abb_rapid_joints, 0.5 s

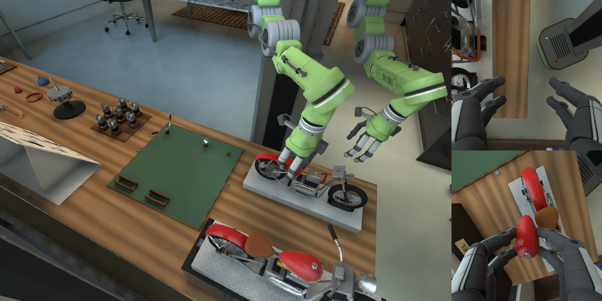R joints -9 13 69 19 133 125 12, 593 -130 179, 0 -5 -100, -68 73 -4, 25, tips 18 -20 146, 18 21 146, -18 23 146, -18 -22 146. L joints -4 -18 75 47 66 -138 35, 471 113 133, -10 -22 -97, -91 42 0, 71, tips 19 44 146, 18 -43 147, -18 -43 147, -18 44 147. Torso joints 785. Base. Camera 989 -327 689, -66 1 -75, -1 100 2
T_ROB_R: MoveAbsJ [-8.9,12.8,68.9,18.9,133.1,125.5,11.6], vmax, fine, tool0;
T_ROB_R: g_MoveTo 24.9;
T_ROB_R: Set_thumb [18.4,-20.0,145.8];
T_ROB_R: Set_index [18.4,20.9,145.8];
T_ROB_R: Set_middle [-18.4,23.4,145.9];
T_ROB_R: Set_ring [-18.4,-21.6,145.9];
T_ROB_L: MoveAbsJ [-4.0,-17.7,74.6,46.6,66.3,-137.8,35.3], vmax, fine, tool0;
T_ROB_L: g_MoveTo 70.6;
T_ROB_L: Set_thumb [18.7,43.5,146.5];
T_ROB_L: Set_index [18.4,-43.1,146.8];
T_ROB_L: Set_middle [-18.4,-43.4,146.6];
T_ROB_L: Set_ring [-18.4,43.5,146.9];
Set_torso [785.3];
Set_base [0.0,0.0,0.0];

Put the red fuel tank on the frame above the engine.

T_ROB_R: MoveAbsJ [-17.4,15.4,67.3,17.2,135.4,124.5,-0.3], vmax, fine, tool0;
T_ROB_R: g_MoveTo 10.5;
T_ROB_R: Set_thumb [18.3,2.3,135.5];
T_ROB_R: Set_index [18.4,-11.3,129.5];
T_ROB_R: Set_middle [-18.4,-10.9,129.6];
T_ROB_R: Set_ring [-18.4,12.1,130.0];
T_ROB_L: g_MoveTo 70.2;
T_ROB_L: Set_thumb [18.2,43.6,146.5];
T_ROB_L: Set_index [18.4,-43.3,146.8];
T_ROB_L: Set_middle [-18.4,-43.9,146.7];
T_ROB_L: Set_ring [-18.4,43.7,146.9];
Set_base [0.0,-0.1,0.0];
